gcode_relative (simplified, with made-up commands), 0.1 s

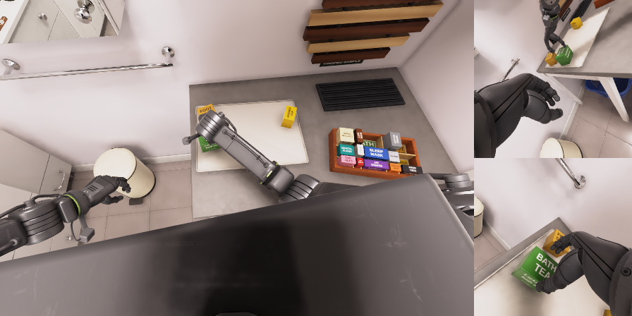R 506 16 92, -1 0 -100, 100 10 -1, 66, tips 12 0 105, 20 78 106, 6 79 105, -8 34 55, -18 33 50. L 323 284 140, 8 -6 -99, -78 61 -10, 12, tips 13 -26 105, 20 -52 105, 6 -51 105, -9 -34 56, -18 -33 50. Base. Head -12 66. Camera 111 -10 729, 40 -8 -91, -20 -98 0

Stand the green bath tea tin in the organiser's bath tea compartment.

T1 G91 G1 X0.0 Y0.0 Z0.0 A0.0 B0.0 C0.0 S65.8
T2 G91 G1 X0.0 Y0.0 Z0.0 A0.0 B0.0 C0.0 S12.1
